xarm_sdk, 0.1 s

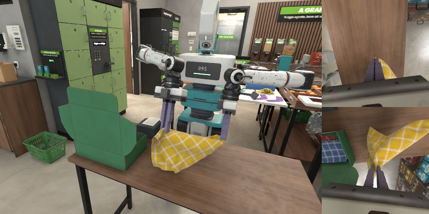R 611 -33 221, 33 1 -94, 23 97 9, 10. L 482 186 173, 11 0 -99, 99 9 11, 2. Base. Camera 1186 205 558, -85 -38 -36, -42 91 2
right.set_servo_cartesian([611.0, -33.0, 220.8, 174.6, 18.4, 164.9])
right.set_gripper_position(65)
left.set_servo_cartesian([481.6, 186.3, 173.3, 173.8, 0.4, 95.3])
left.set_gripper_position(15)
base.move(0.0, 0.0, 0.0)

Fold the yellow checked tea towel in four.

right.set_servo_cartesian([610.9, -28.8, 244.6, 172.5, 17.6, 159.0])
right.set_gripper_position(33)
left.set_servo_cartesian([492.7, 199.9, 203.3, 172.1, 0.4, 96.2])
left.set_gripper_position(16)
base.move(-0.2, 0.0, 0.0)
